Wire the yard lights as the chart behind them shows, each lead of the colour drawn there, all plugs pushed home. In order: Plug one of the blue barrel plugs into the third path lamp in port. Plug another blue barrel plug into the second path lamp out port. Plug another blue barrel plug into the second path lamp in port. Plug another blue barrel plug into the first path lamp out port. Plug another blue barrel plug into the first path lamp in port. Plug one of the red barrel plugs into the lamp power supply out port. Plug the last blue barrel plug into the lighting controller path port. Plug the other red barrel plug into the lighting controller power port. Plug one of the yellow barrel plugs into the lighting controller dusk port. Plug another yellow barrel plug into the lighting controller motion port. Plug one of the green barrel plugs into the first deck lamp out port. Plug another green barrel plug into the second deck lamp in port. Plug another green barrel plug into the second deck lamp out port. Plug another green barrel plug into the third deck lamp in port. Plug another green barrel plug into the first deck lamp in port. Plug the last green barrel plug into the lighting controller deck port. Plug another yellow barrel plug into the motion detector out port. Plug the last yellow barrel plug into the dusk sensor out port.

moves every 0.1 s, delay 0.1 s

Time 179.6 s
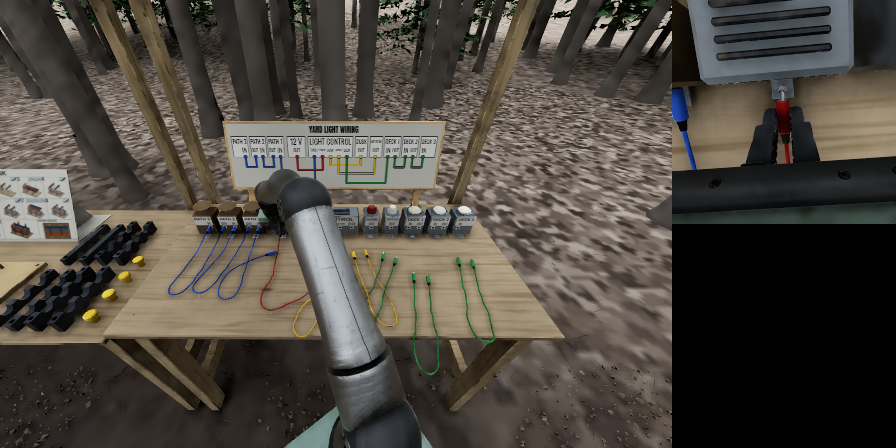C538 R446655431500596527600500500011e486561343 E467539

R500500509
R500500510501500501500
R501499511502500501500
R502498512503500500500
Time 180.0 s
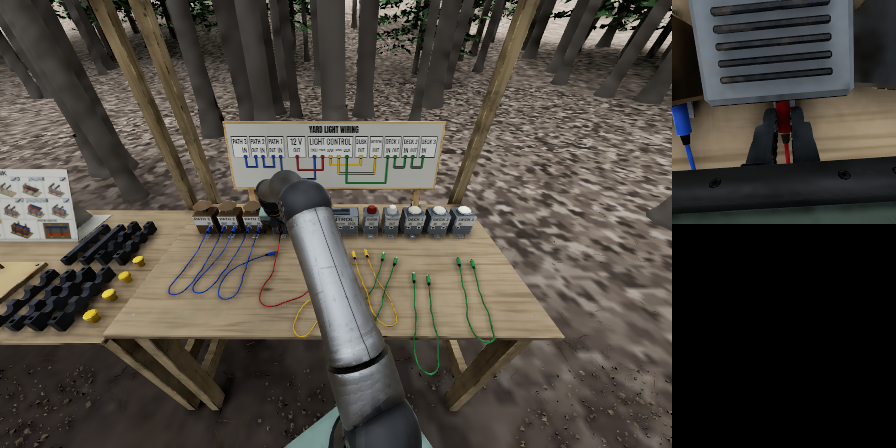C538 R446655434500596528600500500011e486563345 E467539

R503498514
R503497511503501500500
hold
R501498506503500500500
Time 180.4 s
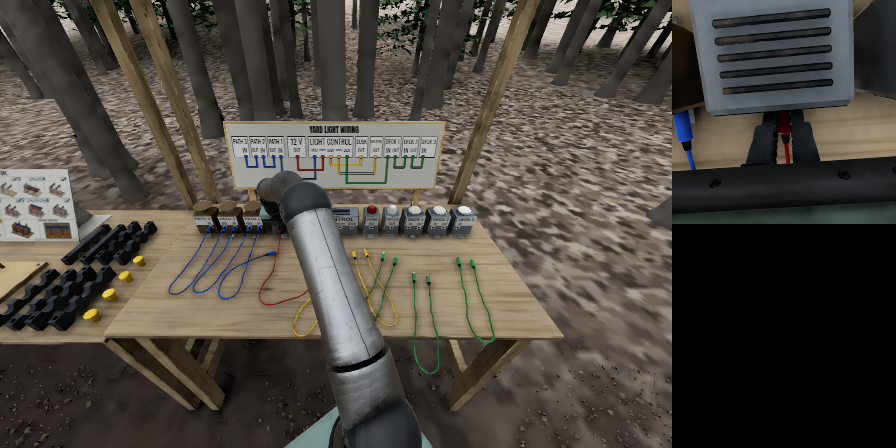C538 R446655436500596527600500500011e486565346 E467539

R500499502502500500500
R500500501501500500500
R500500500
R500500500
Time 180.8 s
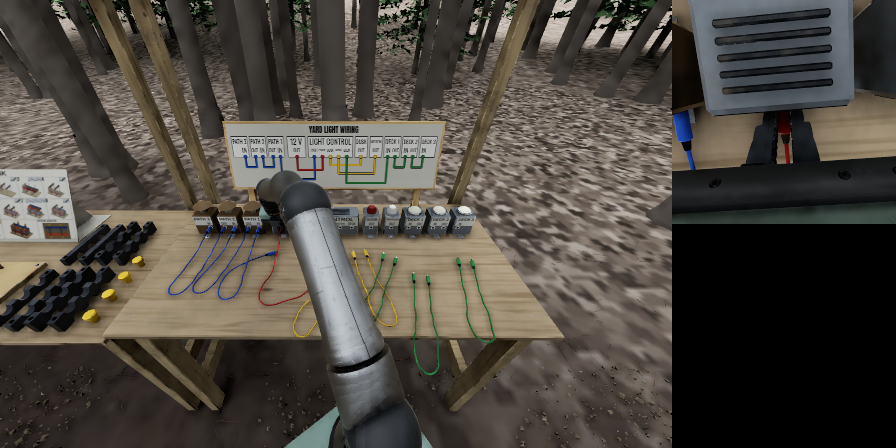C538 R446655435500596528600500500011e486564346 E467539

hold
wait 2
R500500500500500500515
hold
hold
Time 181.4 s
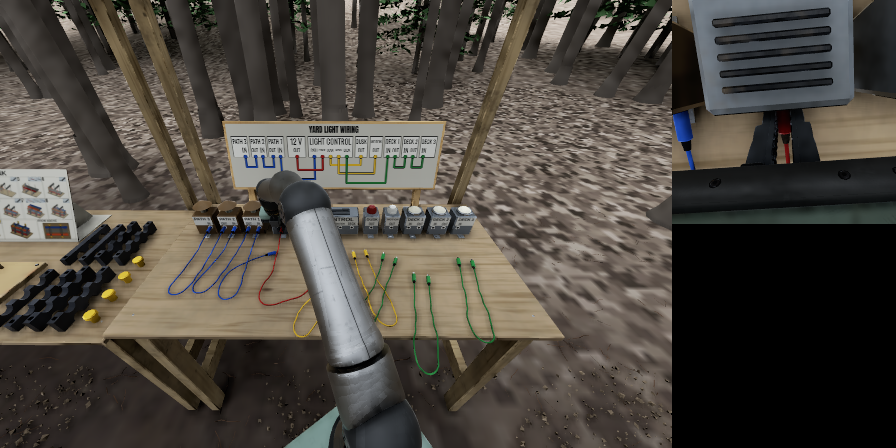C538 R446655435500596528600500500023e486564346 E467539

hold
hold
R500498499
R500497499
R500495498
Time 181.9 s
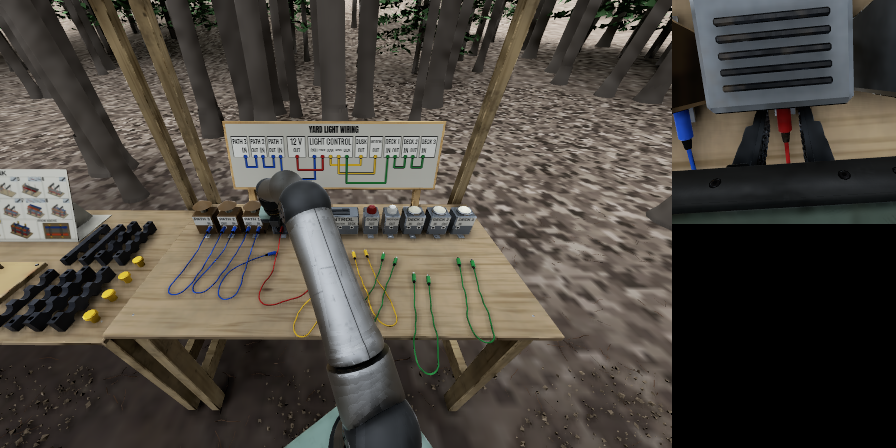C538 R446655435500596528600500500026e486564345 E467539

R500493497500501500500
R499492496500504500500
R499493493500508500500
R498494490499511500500
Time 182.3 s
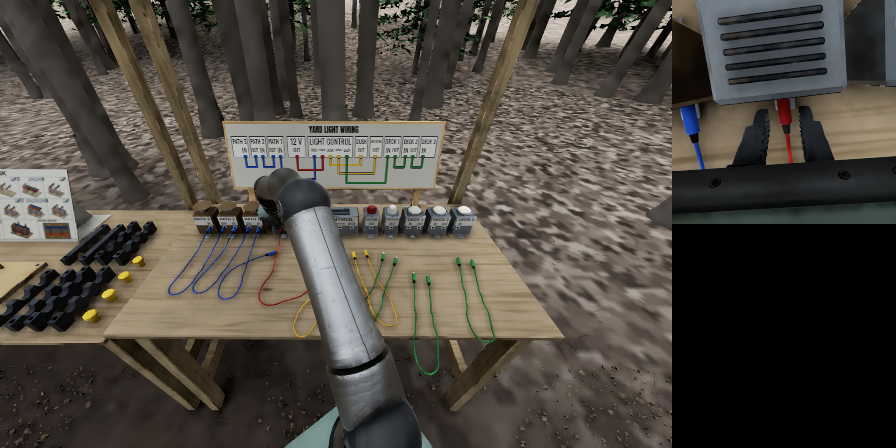C538 R446652434501596528600500496026e486562344 E467539

R497494487499513500500
R495497485500515500500
R495499483500516500500
R495501482500517500500
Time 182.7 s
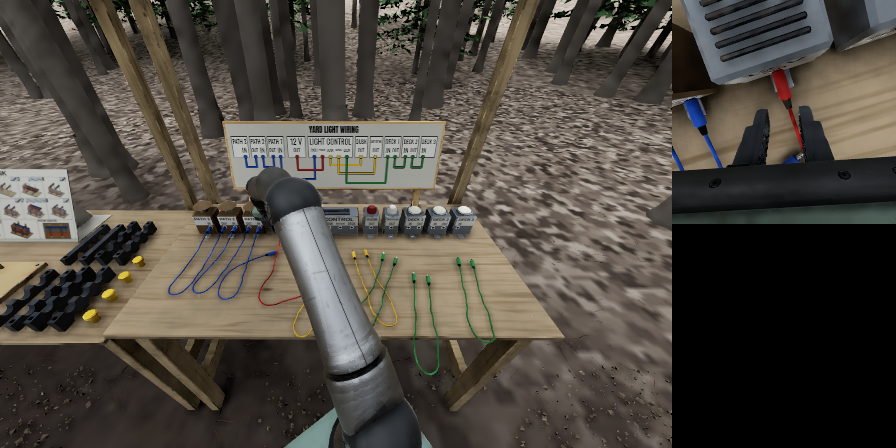C538 R444650427507596527597500475026e482559340 E467539

R495502483500518500500
R494503483499519500500
R495503484499519500500
R496502486500519500500
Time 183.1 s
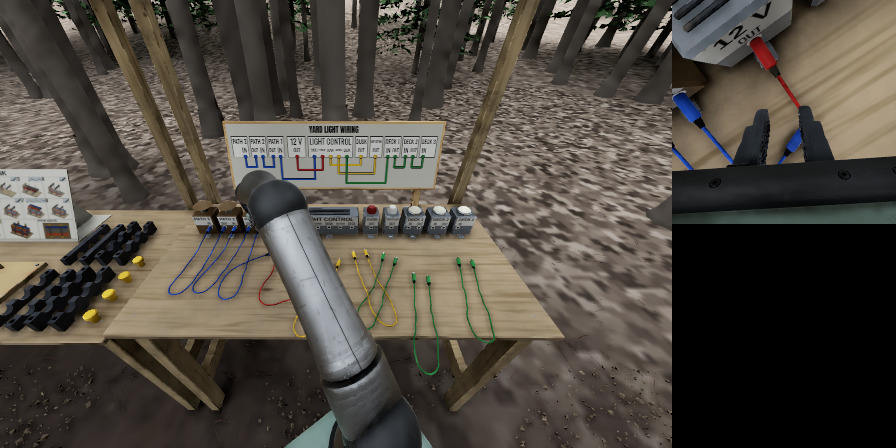C538 R442651420514596523586500449026e476558335 E467539

R497502487500519500500
R497502488500518500500
R497501489499518500500
R497501491499518501500
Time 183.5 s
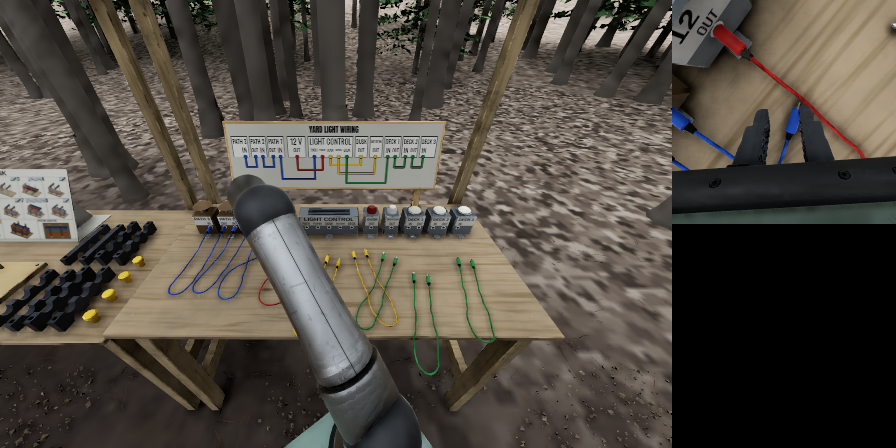C538 R440652414520596518568500427026e471559332 E467539

R498502493500516501500
R499501493500515500500
R499501495500514500500
R499501497499512500500e499505503
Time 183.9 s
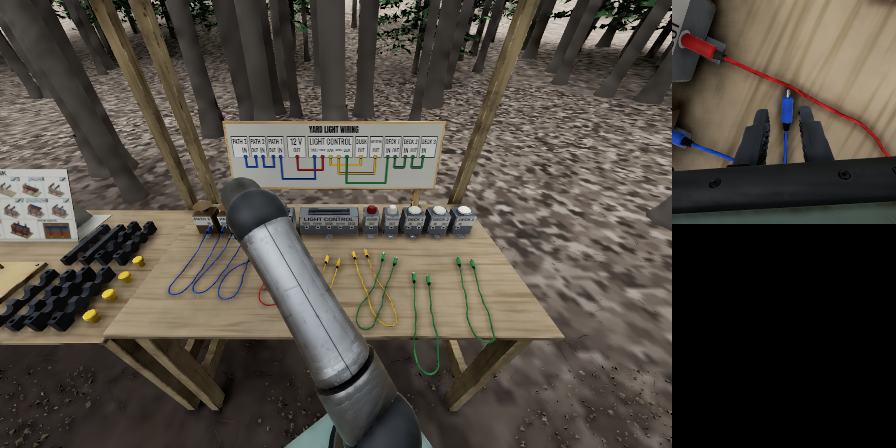C538 R440652411523597513548500412026e468560331 E467539

R500500498499509500500
hold
hold
hold
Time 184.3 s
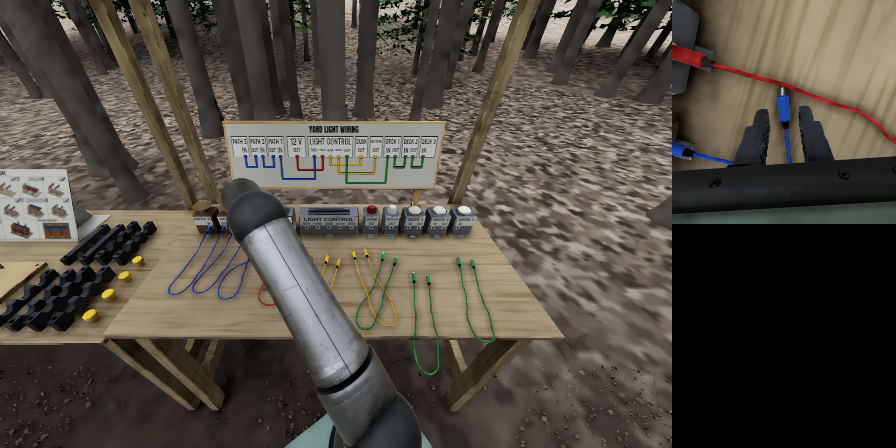C538 R440652410524597509538500407026e468562332 E467539

hold
R499507500
R499514500
R500521500
R500523500
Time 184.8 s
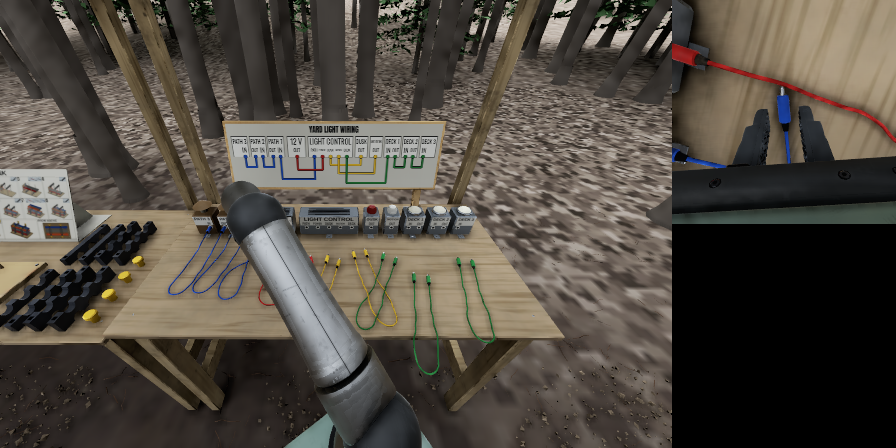C538 R439656410524597509538500408026e467563333 E467539

R500519500
R500512500
hold
R500501500
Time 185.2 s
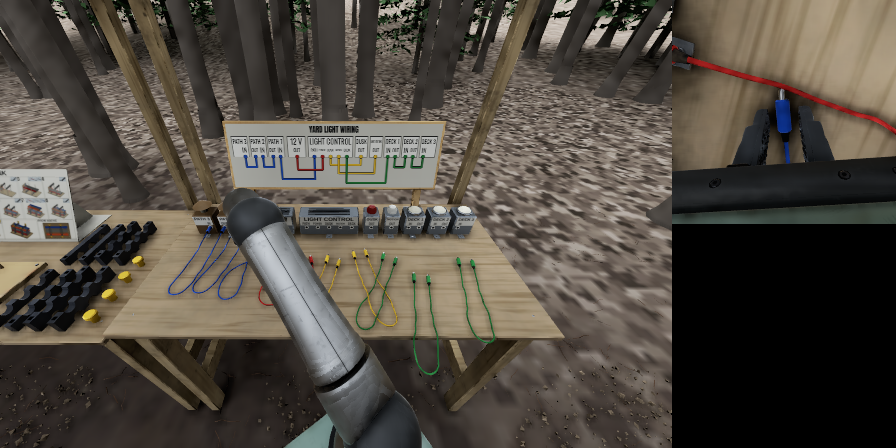C538 R439663410524597510538500408026e466566334 E467539

R500500500500499500474
hold
hold
hold
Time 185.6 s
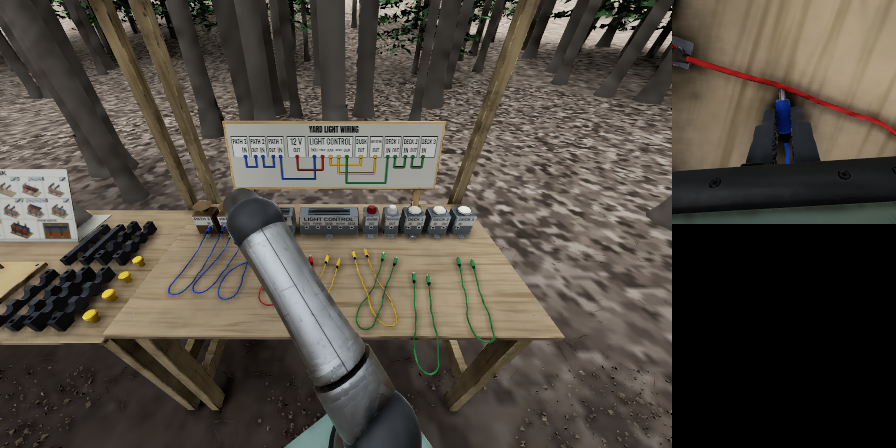C538 R439663410524597510539500408011e466566334 E467539

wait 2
R498499499
R496497499
R493492498
R493488497500498500500
R495482498500493500500
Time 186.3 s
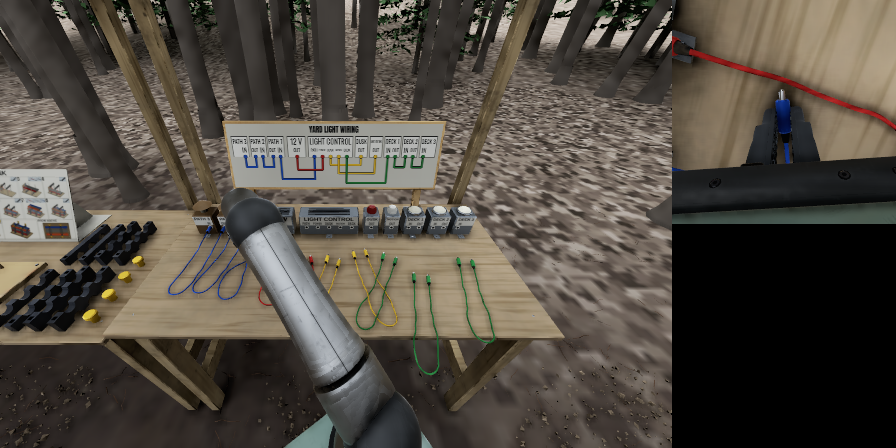C538 R438662410524597510539500408011e465566334 E467539

R499478500500489500500
R506478504500487500500
R514481509500486500500
R520488512500485500500
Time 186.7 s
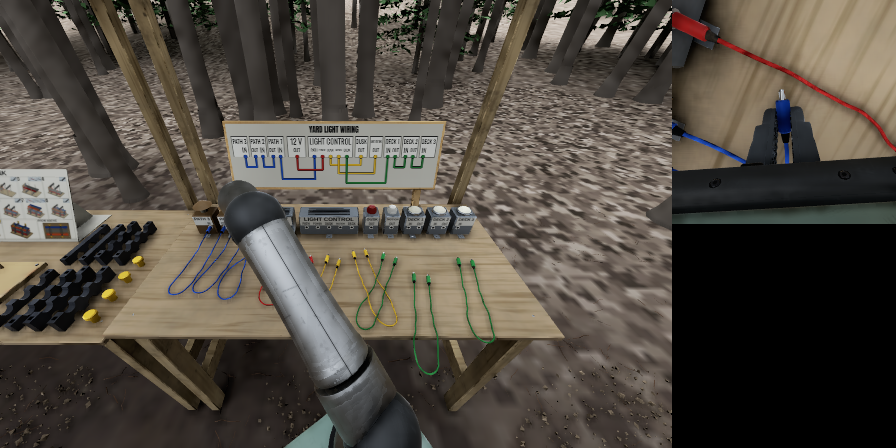C538 R437653410522597513552500415011e468561331 E467539

R523495513500483500500
R524498515500482500500
R526499515500482500500
R525499514500481500500
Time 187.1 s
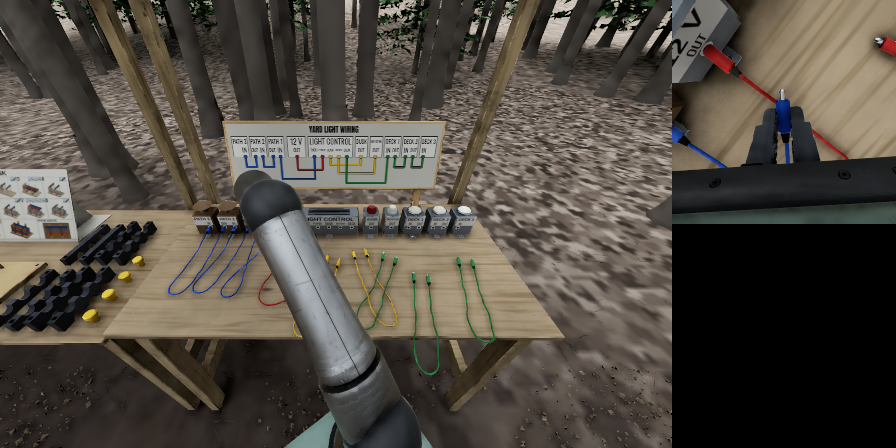C538 R447650416518597518572500430011e475556332 E467539

R524499514500481500500
R524499514500481500500
R524499514500482500500
R523500513500482500500
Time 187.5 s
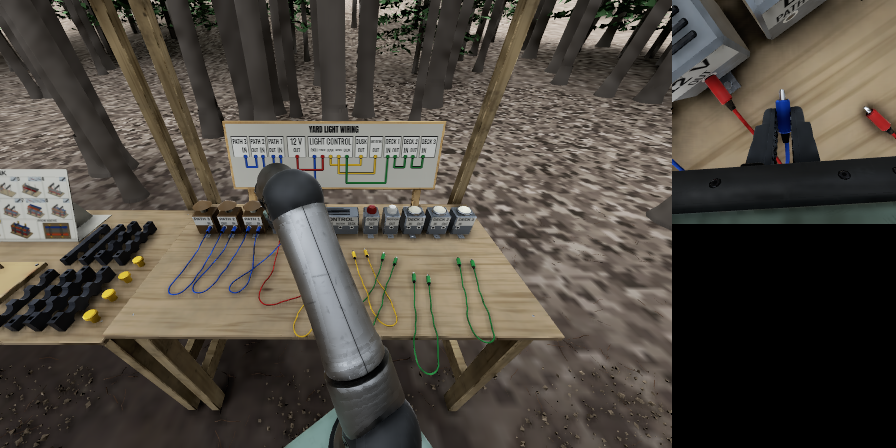C538 R458649422512597523589500454011e485553335 E467539

R521502513500482500500
R519505511500484500500
R515509509500485500500
R509510506500486500500
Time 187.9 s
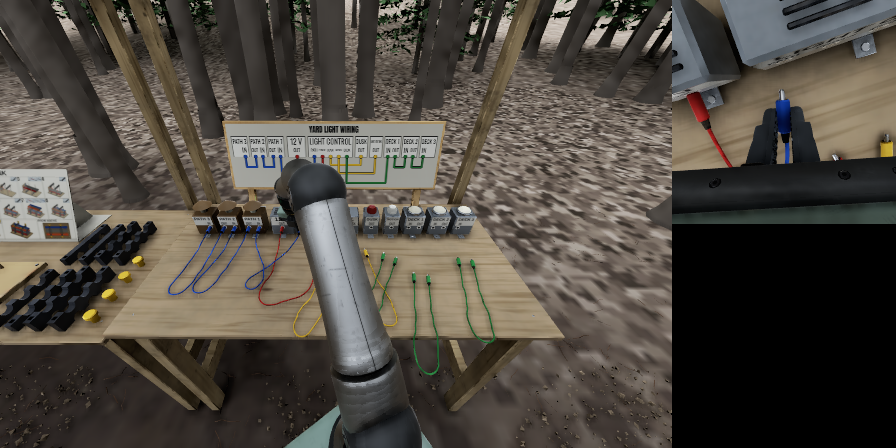C538 R467650428506597525598500479011e494552338 E467539

R505509504500487500500
R503508502500491500500
R502506501500495501500e509502504
R501502501500497500500e507501503
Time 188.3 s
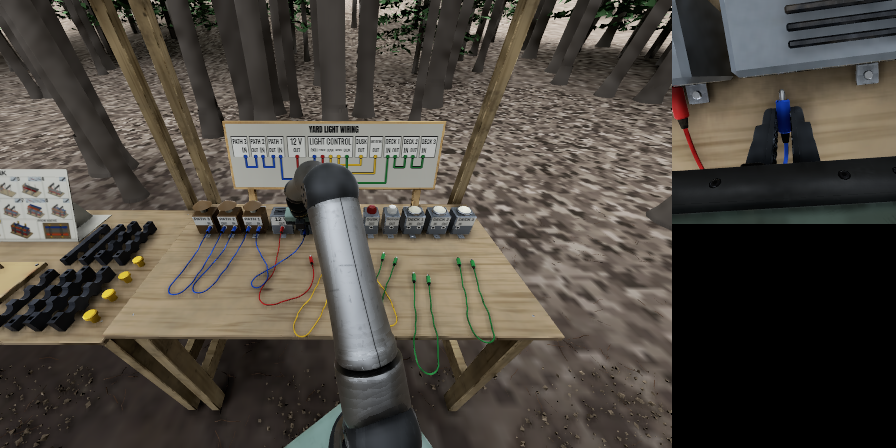C538 R470654430501597525600500498011e498553341 E467539

R500500500500499500500
hold
hold
R500500503501500500500
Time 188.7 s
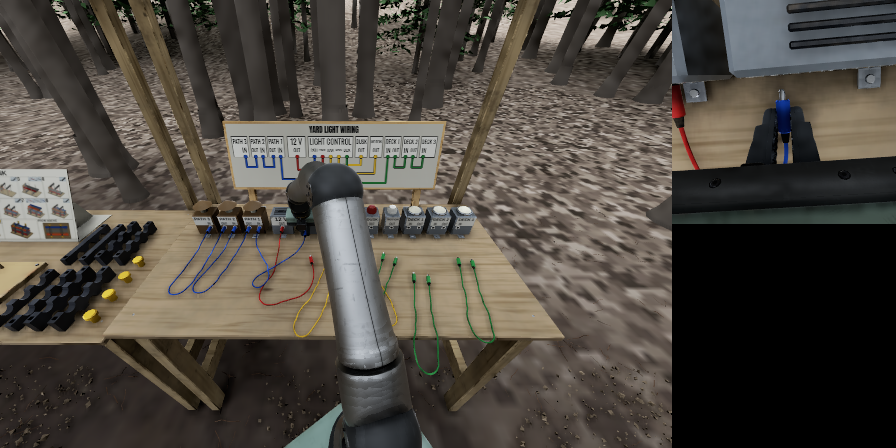C538 R470655430500597526600500500011e500554342 E467539

R500500506
R500501508
R501500509
R501500510501500500500
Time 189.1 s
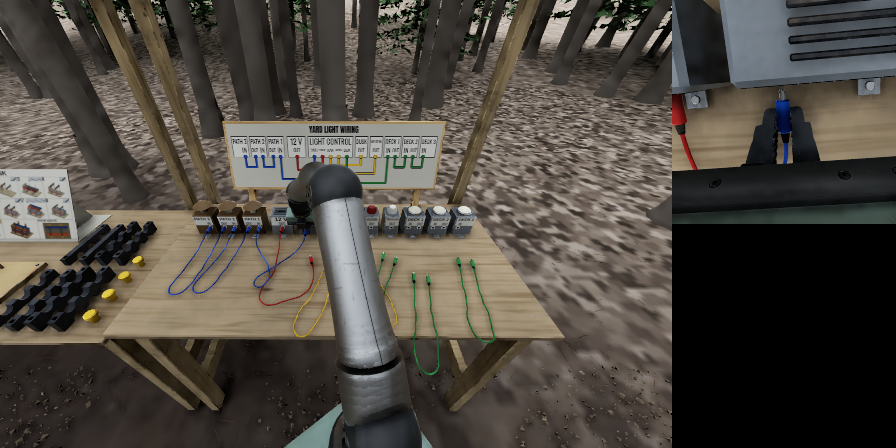C538 R470655432500596526600500500011e500555343 E467539

R501499511502500500500
R501498512503500500500
R502497514
R502497514504501500500
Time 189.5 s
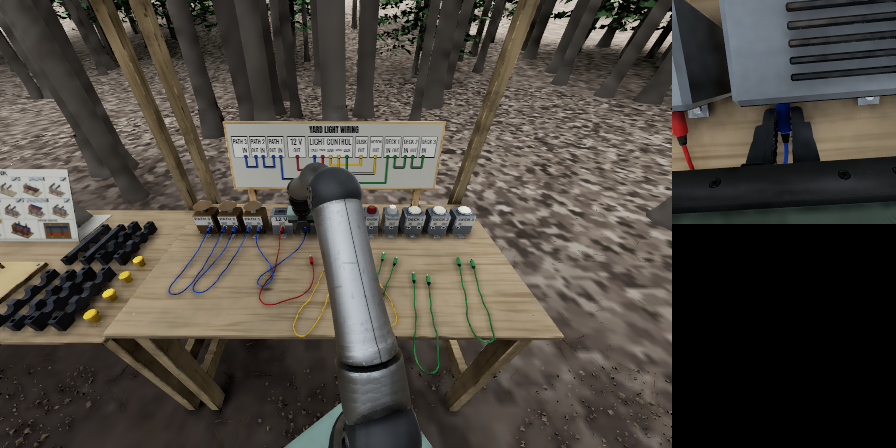C538 R470655435500596526600500500011e500557345 E467539

hold
R501498506503500500500
R500499502502500500500
R500500500501500500500
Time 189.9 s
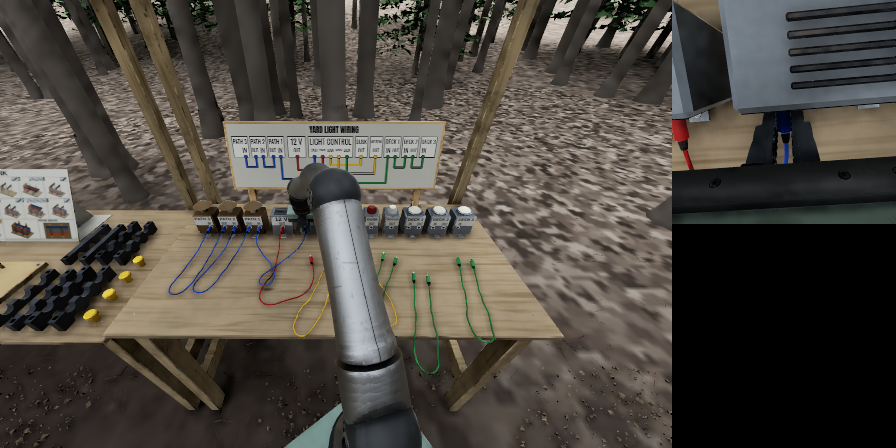C538 R471655436500597526600500500011e500557345 E467539

R500500500
R500500500
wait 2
R500500500500500500515
hold
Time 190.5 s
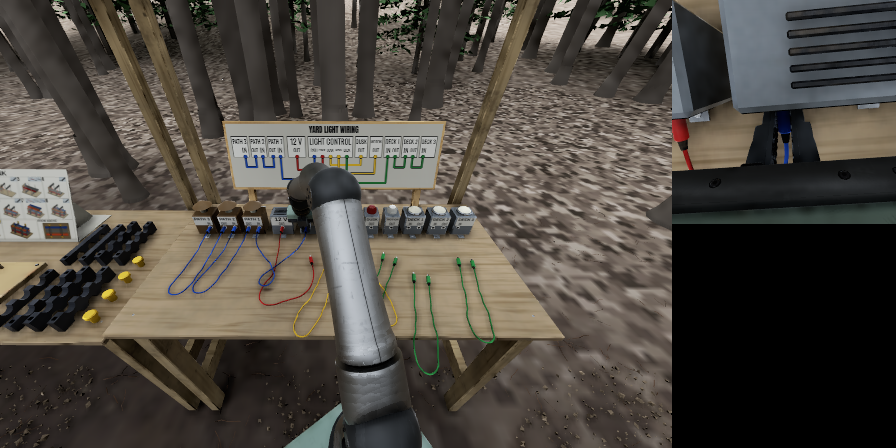C538 R470655435500596527600500500011e500557345 E467539

hold
hold
R500497498
R500490495
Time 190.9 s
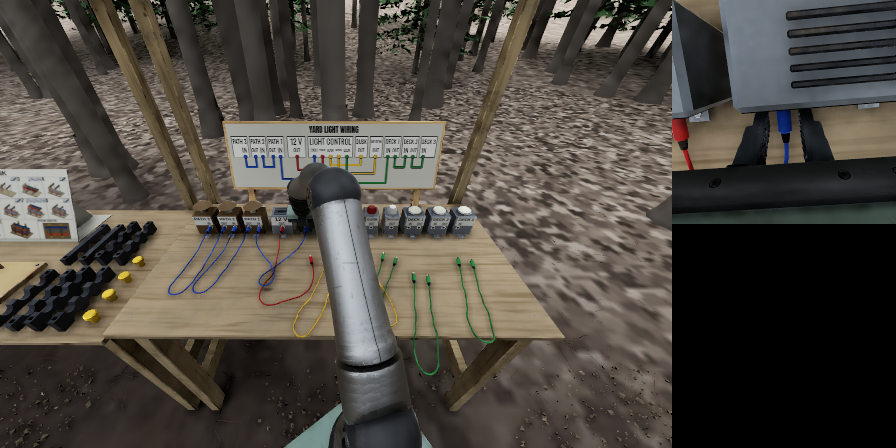C538 R470655435500596527600500500026e500557345 E467539

R502486485500498500500
R506488470500495500500
R510494457500493500500
R511500452499492500500
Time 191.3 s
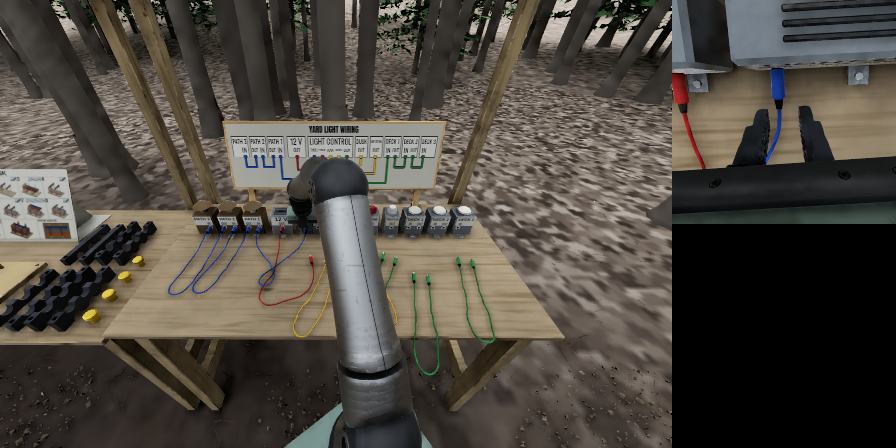C538 R472650425499596527600500505026e502550339 E467539

R511504454499491500500
R509505459499491500500
R507504467499491500500
R505502478499492500500
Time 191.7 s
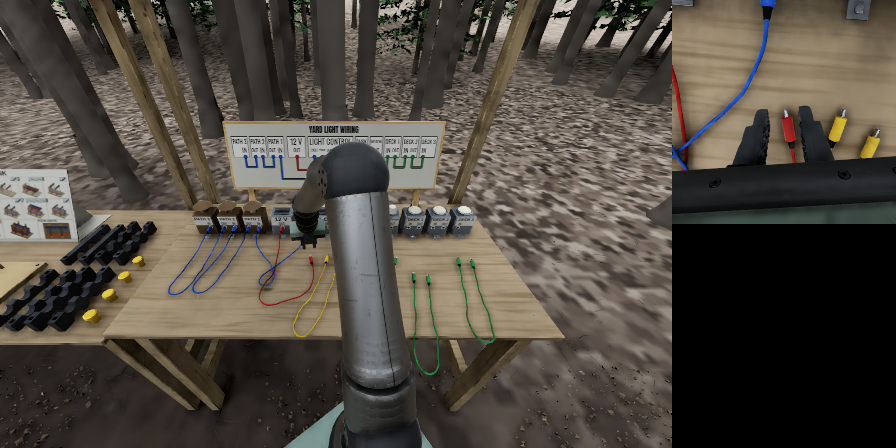C538 R477652406495596526598500518026e507539327 E467539

R502501488500495500500
R500501496500498500500
hold
hold
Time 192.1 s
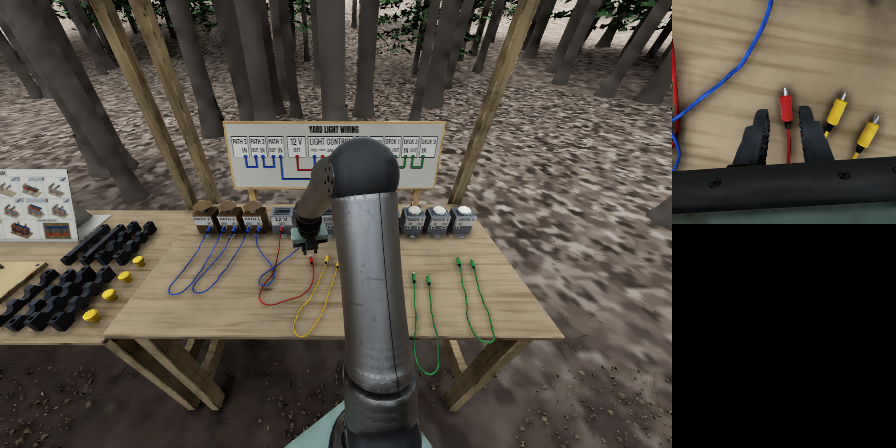C538 R478652402493596525597500525026e509537324 E467539

hold
R500507500
R501514500
R501521500
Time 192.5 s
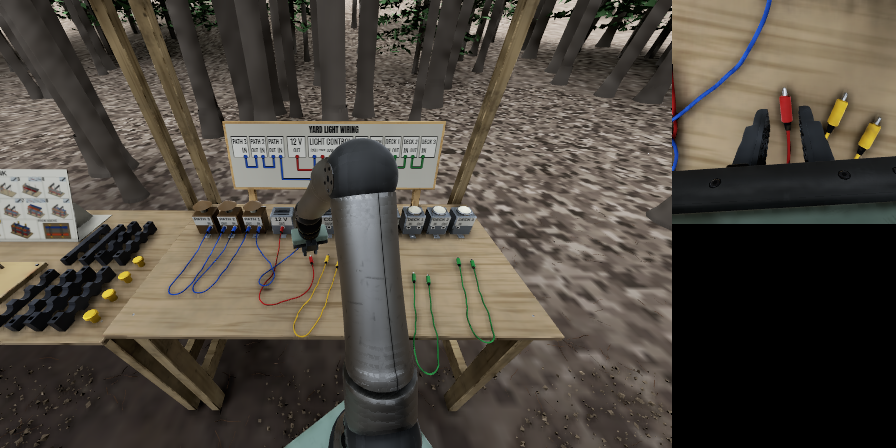C538 R478654402493597525597500525026e509537325 E467539

R501523500
R501519500
R501511500
hold
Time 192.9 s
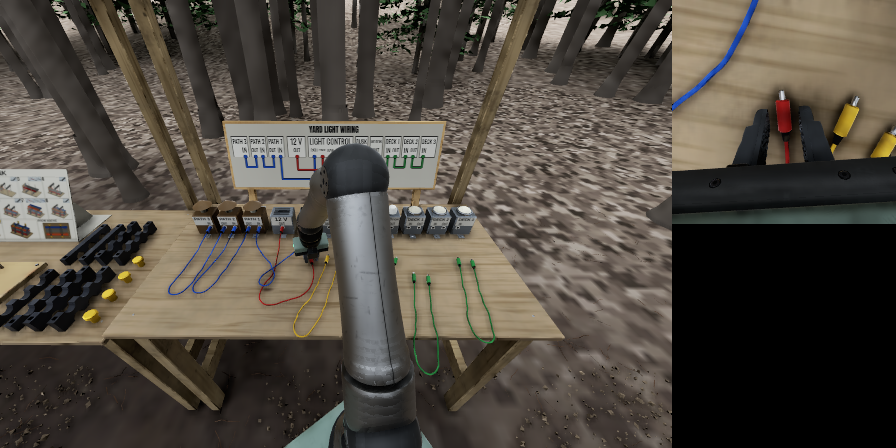C538 R478663402493597525597500525026e508541329 E467539

R500501500
R500500500500499500474
hold
R500500500500500500500
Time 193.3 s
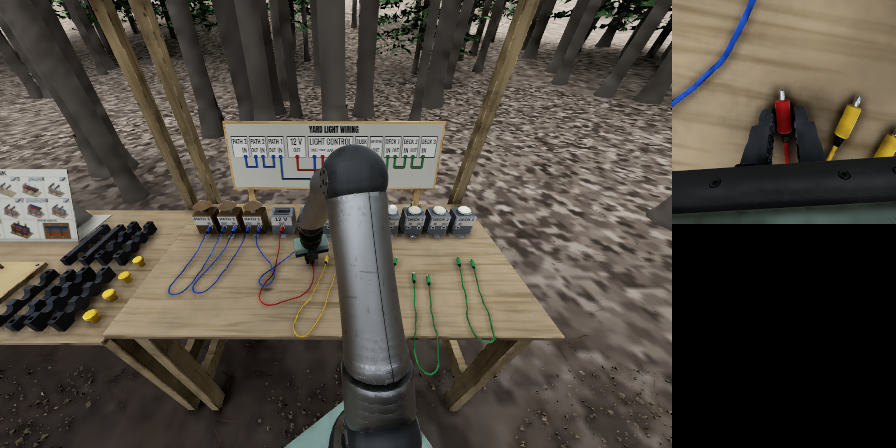C538 R478664402493597525597500526012e507541330 E467539

hold
hold
hold
R500493501500501500500
R500486503500502500500
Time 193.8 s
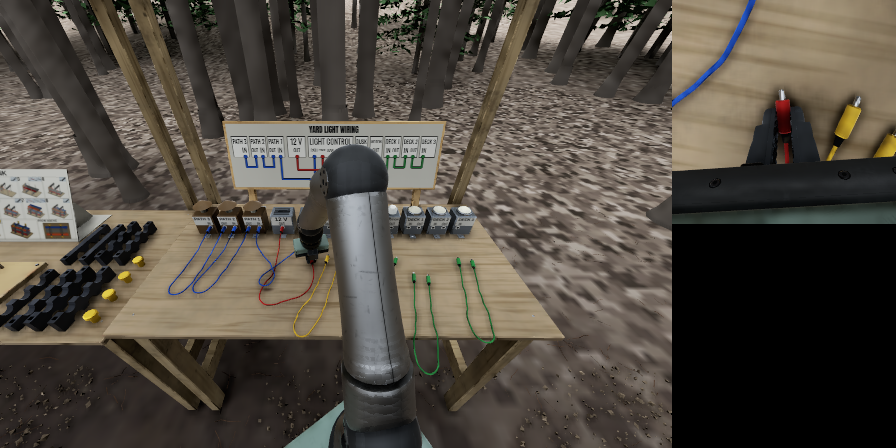C538 R478663402493597525597500525011e507541330 E467539

R502481514500504500500
R505481528500506500500
R506487539500508500500
R507495544500510500500
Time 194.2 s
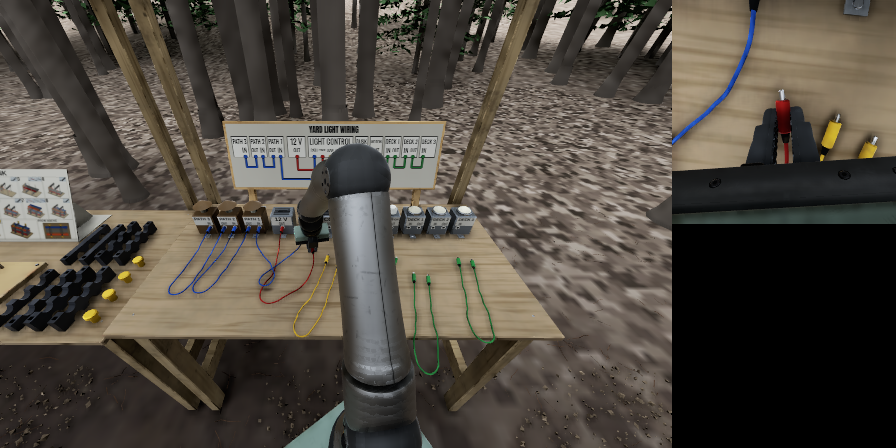C538 R479655410495597525598500518011e508541330 E467539

R506500542500510500500
R505501535500509500500
R503501524501507500500
R501501515501505500500
